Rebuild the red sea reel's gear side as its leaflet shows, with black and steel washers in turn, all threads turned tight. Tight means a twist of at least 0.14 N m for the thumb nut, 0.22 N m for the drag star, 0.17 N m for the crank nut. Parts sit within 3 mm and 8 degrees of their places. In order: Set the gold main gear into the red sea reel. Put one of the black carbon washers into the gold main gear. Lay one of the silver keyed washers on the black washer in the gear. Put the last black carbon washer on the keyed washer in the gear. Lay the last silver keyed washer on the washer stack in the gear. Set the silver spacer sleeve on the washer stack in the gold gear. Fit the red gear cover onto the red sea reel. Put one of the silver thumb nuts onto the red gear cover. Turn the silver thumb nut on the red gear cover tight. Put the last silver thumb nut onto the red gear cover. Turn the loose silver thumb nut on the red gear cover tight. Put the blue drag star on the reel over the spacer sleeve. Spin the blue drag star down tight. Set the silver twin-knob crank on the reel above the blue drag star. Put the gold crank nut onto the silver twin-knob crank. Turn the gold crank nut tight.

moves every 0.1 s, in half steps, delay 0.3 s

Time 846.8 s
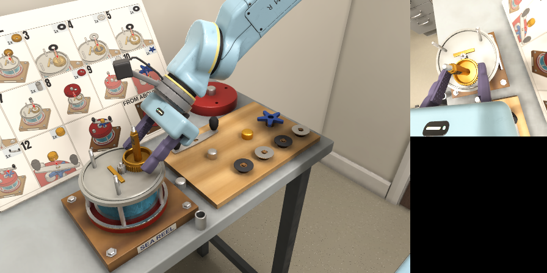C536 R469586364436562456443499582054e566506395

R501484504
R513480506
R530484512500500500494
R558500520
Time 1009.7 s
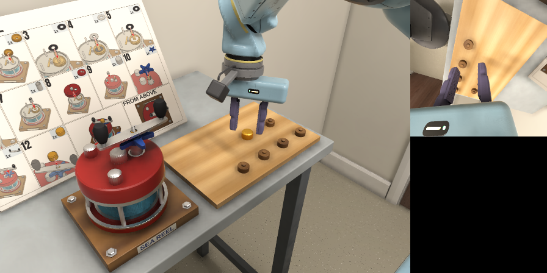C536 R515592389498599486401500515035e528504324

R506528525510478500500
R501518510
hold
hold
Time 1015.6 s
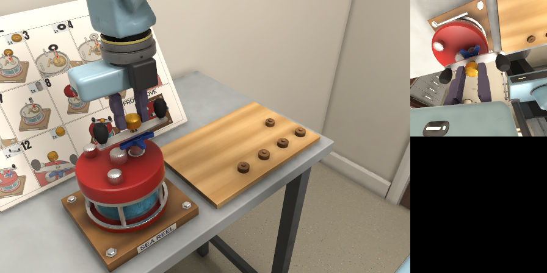C536 R475571363501600500581499558023e546487339

R500510500
R500506500
R500500500
hold
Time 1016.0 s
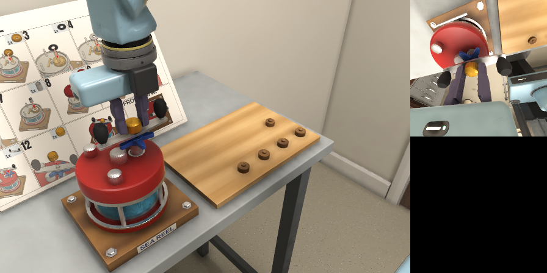C536 R475573363501600500581499558023e545487339

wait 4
R502500498500524500500
R503500495500550500500
R503500493500576500500
R503500491500598500500
R502500490500606500500e492502461
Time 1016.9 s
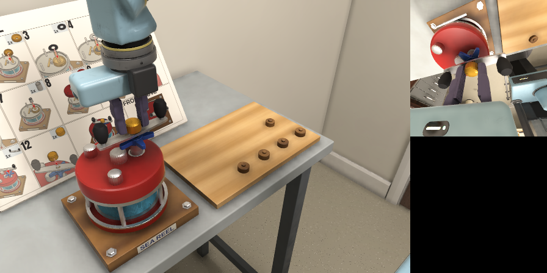C536 R475573362501600500588499548023e545487338

R500500490500608500500e490504457
R499500490500610500500
R497500490500610500500
R495500493500608500500
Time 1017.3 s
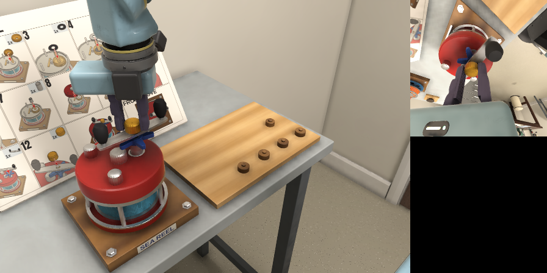C536 R476573360501600500598499478023e544488330

R493500493502610500500e484516460
R491500495502612500500e479520457
R491500497500610500500e480522461
R492500499500608500500e478522463
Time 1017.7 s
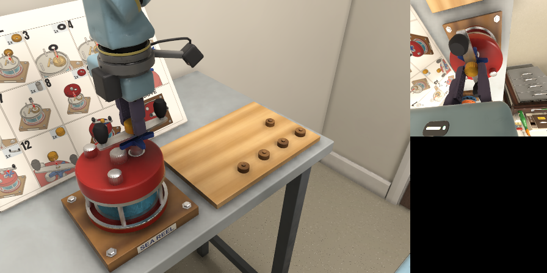C536 R475573358501600500550499414023e541490323

R492500501500608500500e479526465
R492500503500610500500e477528467
R493500505500610500500e477532469
R495500507500612500500e475534469
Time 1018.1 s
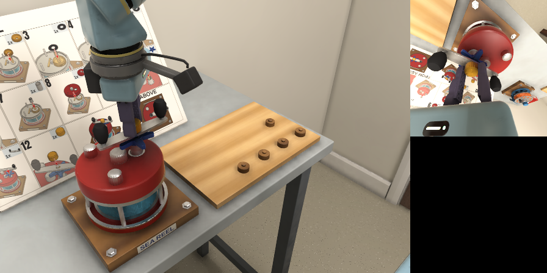C536 R472573358501600500461500408023e536495315

R495500509500608500500
R497500509500608500500
R499500508500608500500e476540473
R501500510500608500500e475544471
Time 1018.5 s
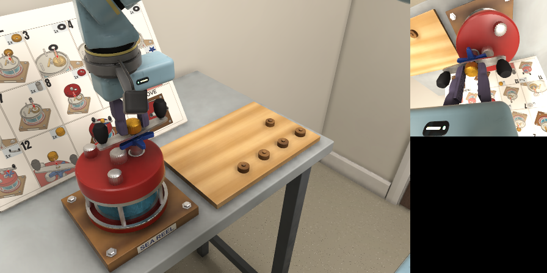C536 R471573360500600500409500457023e531502308

R503500510500608500500
R505500509500610500500
R507500507500608500500
R509500505500610500500e478550477
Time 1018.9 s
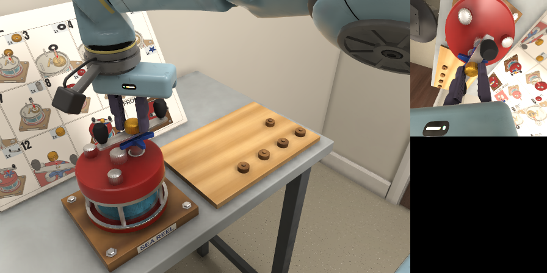C536 R470573362500600500407500537023e526511303

R511500504500608500500e478552477
R510500502500608500500e481550481
R512500500500610500500e481552483
R512500498500608500500
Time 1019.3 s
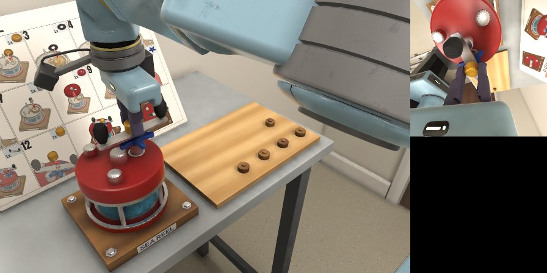C536 R472573364501600500464500593023e521521298

R512500496500608500500
R509500495500610500500
R509500493500608500500
R507500491500610500500
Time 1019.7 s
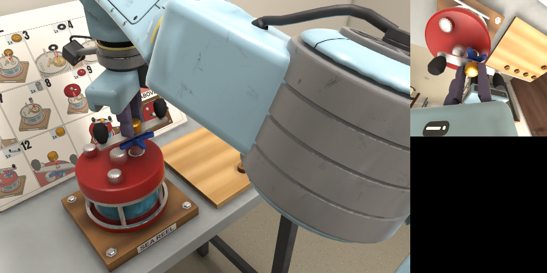C536 R474573364501600500544500590023e518532295

R505500491502604500500
R503500491502586500500e490552498
R503500493502562500500
R502500498500534500500
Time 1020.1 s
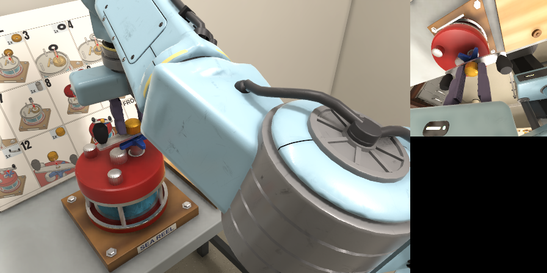C536 R476573362501600500596499529023e515543293

hold
hold
R506500499500500500510
R508500501500496500500
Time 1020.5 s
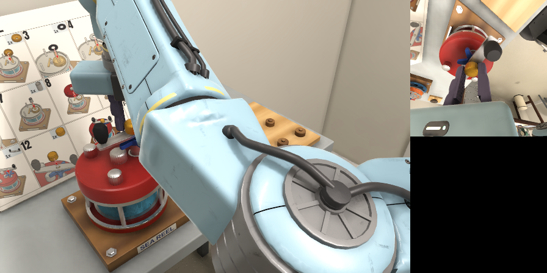C536 R476572361501600500600499491023e514548294

R507500503500476500500
R501500506500452500500
R500498510500424500500
R496498513500402500500
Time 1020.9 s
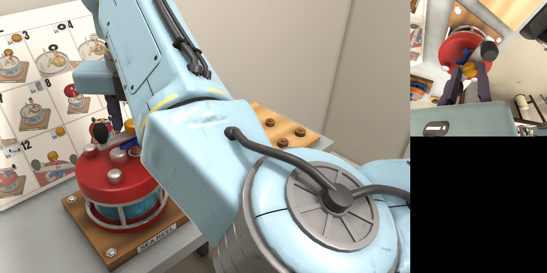C536 R477572361501600500600500494033e514547293

R492500511500392500500
R489500510500392500500
R487500510500392500500
R487498508500392500500e515450516
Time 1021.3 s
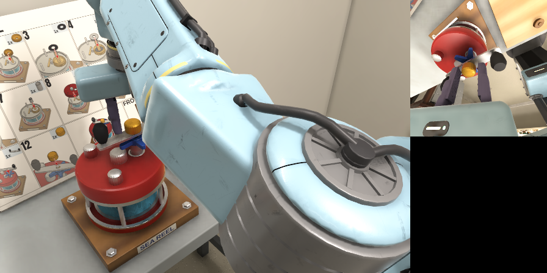C536 R477572364501600500585500552033e516537294

R486500502500390500500e515452518
R486500500500390500500e517452518
R486498498500392500500e517452520
R485498494500392500500e517454520
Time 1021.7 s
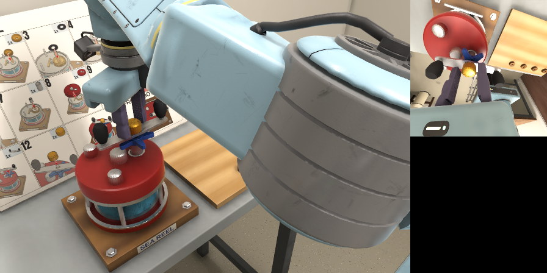C536 R474573365501600500520500598033e520525297

R487500492500390500500
R490500489500392500500
R494500487500392500500
R496500484500392500500e521462519
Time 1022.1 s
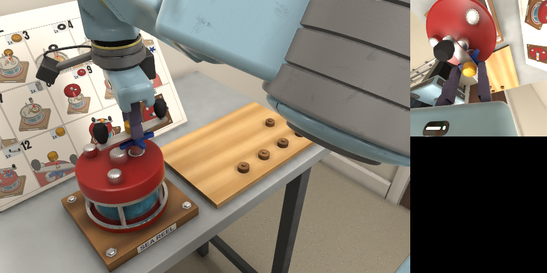C536 R471573364500600500442500581033e523515302

R498500486500390498500e521464519
R500500486502390498500e523464521
R504498485500390500500e525462520
R508500487500392500500
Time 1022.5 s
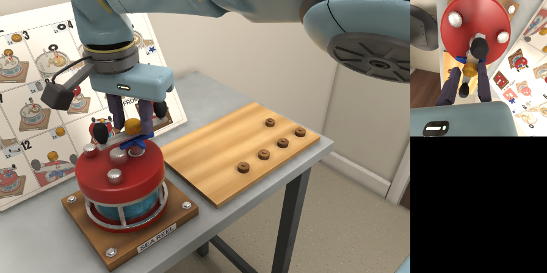C536 R469573361500600500401500513033e528506306

R510500488500394500500
R511500490500390500500
R513498494500392500500e525470529
R516500496500392500500e524472527
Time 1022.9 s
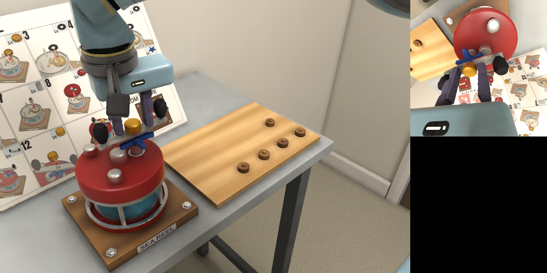C536 R470573358501600500424501435033e534498312

R516500498500390500500e523472531
R514500502500394500500e523476535
R513500506500392500500e522480537
R513500508500390500500e520482537
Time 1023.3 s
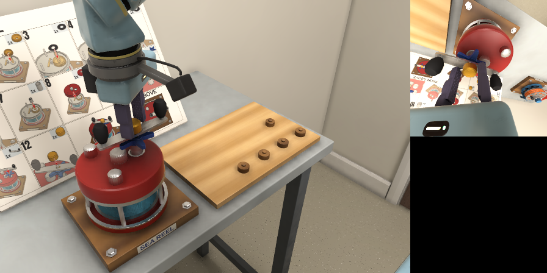C536 R473573357501600500495500400033e539491318

R512498510500392500500e518484536
R508500513500392500500
R506500513500392500500
R504500514500392500500
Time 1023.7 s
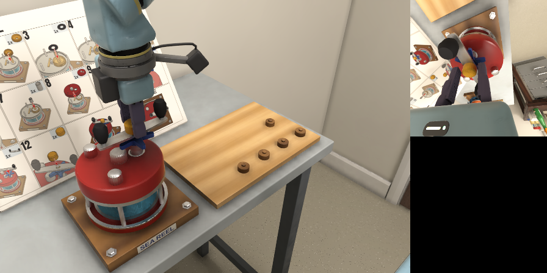C536 R476573358501600500570499429033e543488327

R500500514500392500500
R496500515500396500500e505500534
R496500513500414500500e504502524
R497500509500438500500
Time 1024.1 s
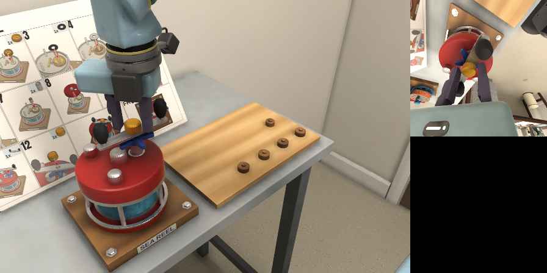C536 R477573361501600500600499503033e546486336

R497500505500468500500
hold
hold
R502500500498500500500
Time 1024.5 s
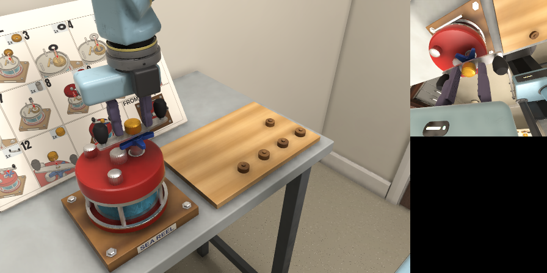C536 R476573363501600501583499556033e546487340

hold
R500500500500500500500
R498500498500500500467
R495500497
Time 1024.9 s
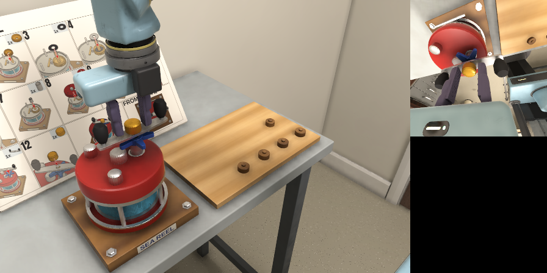C536 R476573363500600500581500558033e546487340

R495500497500504500500
R500500498500524500500
R504500497500548500500
R503500493500576500500
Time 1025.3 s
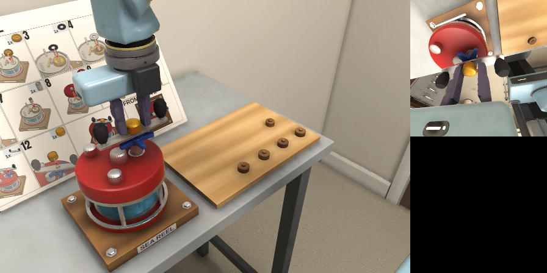C536 R475573363500600500581500558023e546487340

R505500491500598500500e492500463
R502500490500608498500
R500500490502610498500
R499500490500610498500
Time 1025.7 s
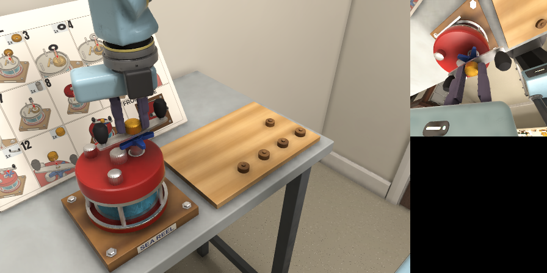C536 R476573361500600500598500518022e545487335

R497500490500608500500e486510460
R495500493500610500500
R493500493500610500500
R493500495500610498500
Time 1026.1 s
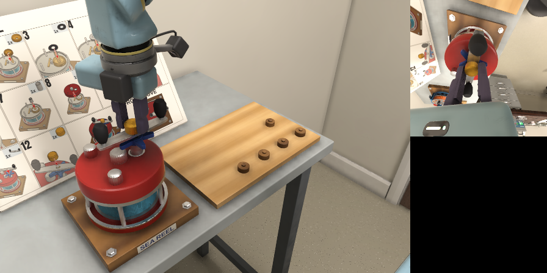C536 R475573359500600500581500441022e543488327

R491500497500610498500e478522461
R492500499500608500500e476526459
R492500501500608500500e476528463
R492500503500610498500e475530467
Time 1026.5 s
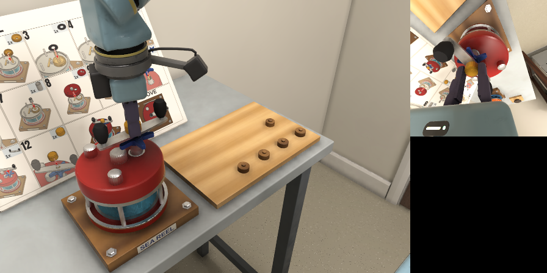C536 R473573358500600500510500401022e539492319

R493500505500608498500e475532469
R495500507500608500500e475534469
R495500509500608500500
R497500509500610500500
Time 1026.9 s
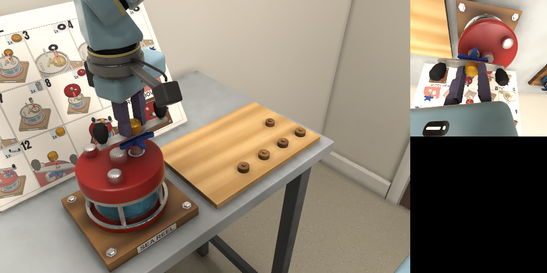C536 R471573359500600500434500425022e534498312

R500500510500610500500
R501500510500610500500e474544474
R503500510500608500500e474546474
R505500509500610500500e476544477
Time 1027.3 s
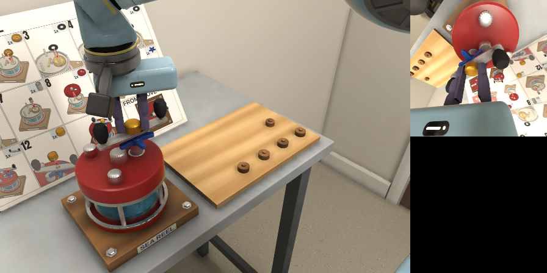C536 R470573361500600500400500497022e529506306

R507500509500608500500e479544479
R509500507500608500500e479546479
R509500505500608500500e481548481
R510500502500608500500e481550483
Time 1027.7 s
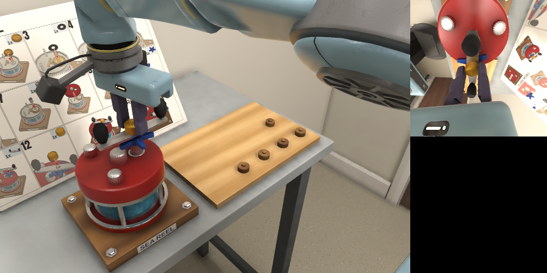C536 R471573363500600500430500572022e524516300

R510500502500608500500
R512500498500608500500
R512500498500608500500
R509500495500608500500
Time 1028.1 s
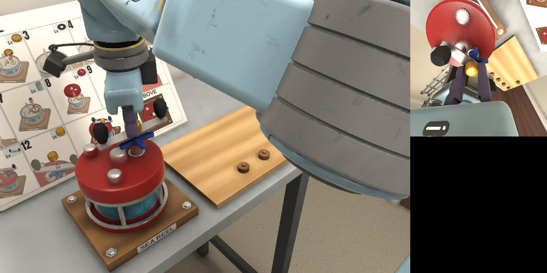C536 R473573364501600500505500600022e519526297

R509500495502608500500e484560488
R507500493502608500500e485562492
R507500491502604500500e487556496
R505500493500586500500
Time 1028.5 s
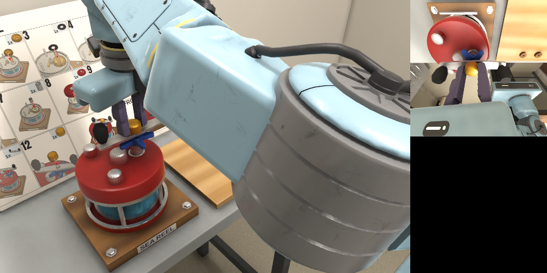C536 R475573363500600500576500565022e516538294

R503500495500562500500
R502500498500532500500
R502500500502510500500
hold
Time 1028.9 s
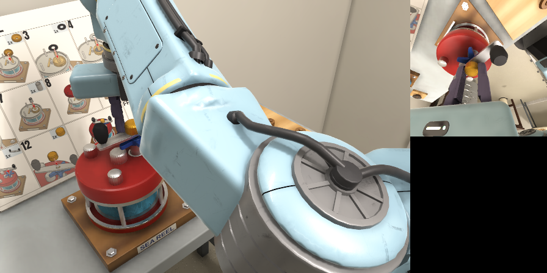C536 R476573361500600500600500495022e514547294

hold
R506500501500498500510
R510500500500496500500
R509500503500476500500
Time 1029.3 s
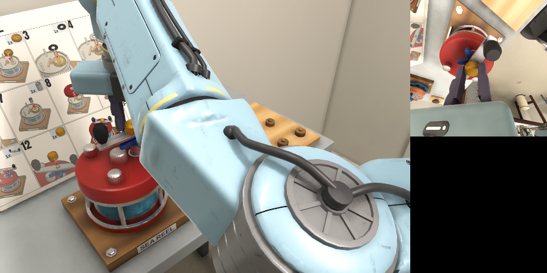C536 R476573361500600500600500490022e514548293

R501502506500450500500
R498502510500420498500
R496498513500398500500
R492498513500388500500
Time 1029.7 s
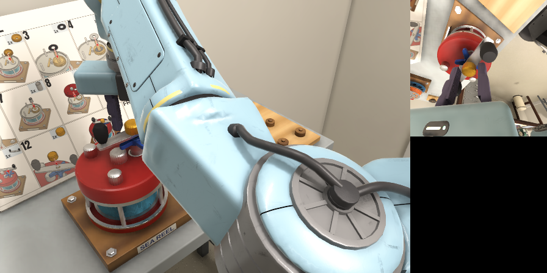C536 R477573362500600500600500503032e515545293

R490500512500388500500
R487500508500388500500e513448516
R485498506500390500500e513454516
R484500502500390500500
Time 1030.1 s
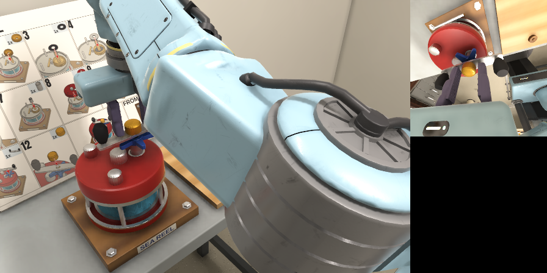C536 R476573365501600500562500578032e518533295

R486500500500386500500
R485500496500386500500
R485498492500390500500
R488498490500388500500e519458519
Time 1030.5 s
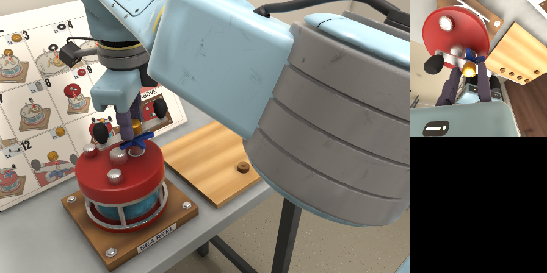C536 R473573365501600500493500600032e521522299

R492498487500388500500e519460519
R494500487500386500500e521458521
R496500486500388500500e522460523
R500500484500388500500e524460523
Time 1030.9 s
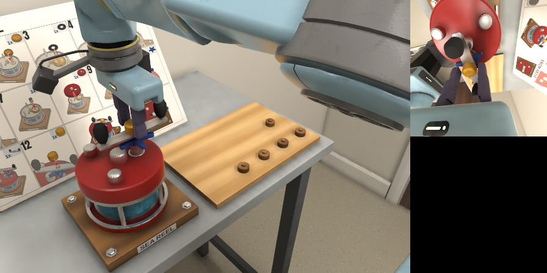C536 R470573363500600500421500561032e525512303

R502500484500388500500e524460523
R506498487500388500500e524462525
R508500489502386500500
R512500488502388500500
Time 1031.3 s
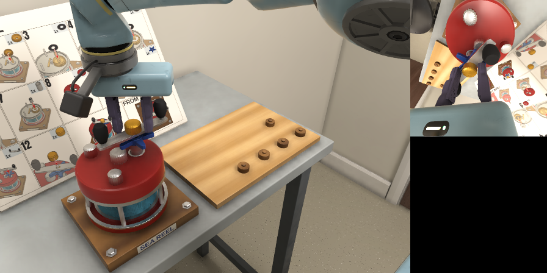C536 R469573360500600500402500481032e530503308

R513498492500388500500
R516500496500388498500e525470531
R516500498500388500500e523474529
R514500500500388500500
